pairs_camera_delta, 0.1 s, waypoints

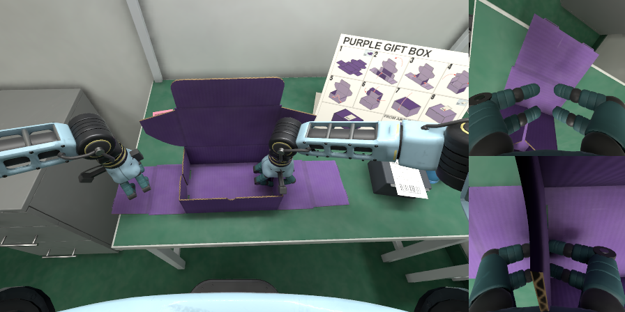R 116 76 698, 0 53 85, -100 2 -1, 0, tips 19 -6 108, 19 8 108, -19 7 106, -19 -6 106. L -261 66 630, 4 47 88, -49 -76 43, 16, tips 18 16 109, 19 -16 109, -19 -16 109, -19 16 109. Base. Head 0 57. Camera 642, 0 -54 -84

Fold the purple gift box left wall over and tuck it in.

R: position x=+1 y=+4 z=+7 rotation rx=-0.8 ry=-0.4 rz=-0.1 grip=+1 thumb thumb_x=+0 thumb_y=+4 thumb_z=-2 index index_x=+0 index_y=-8 index_z=-4 middle middle_x=+0 middle_y=-6 middle_z=-2 ring ring_x=+0 ring_y=+6 ring_z=-2 | L: position x=-50 y=+11 z=+17 rotation rx=-7.7 ry=-10.3 rz=-35.6 grip=-1 thumb thumb_x=+0 thumb_y=+0 thumb_z=+0 index index_x=+0 index_y=+0 index_z=+0 middle middle_x=+0 middle_y=+0 middle_z=+0 ring ring_x=+0 ring_y=+1 ring_z=+0 | base forward=+0 left=+0 turn_left=+0.1 | head pan=+0.0 tilt=-0.2
